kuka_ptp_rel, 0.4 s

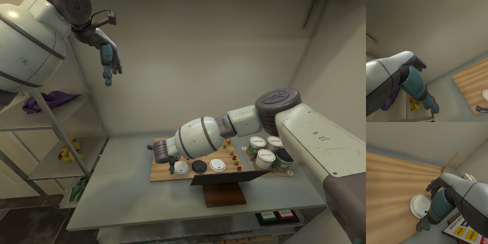R joints 97 20 -120 98 51 -87 136, 671 -54 69, 2 -3 -100, 70 -71 4, 108, tips 21 -6 153, 34 122 155, 9 123 154. L joints 90 39 -46 100 56 -103 43, 743 197 562, 0 0 -100, -100 0 0, 119, tips 22 14 152, 30 -130 154, 6 -130 154. Torso joints 551. Base. Camera 139 -10 747, 81 -10 -58, -12 -99 0

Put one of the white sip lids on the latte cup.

R: PTP_REL {A1 -2.03, A2 -0.93, A3 -0.38, A4 -1.88, A5 -1.06, A6 0.44, A7 1.00}
L: PTP_REL {A1 -0.03, A2 0.07, A3 0.05, A4 -0.04, A5 0.03, A6 0.06, A7 -0.07}
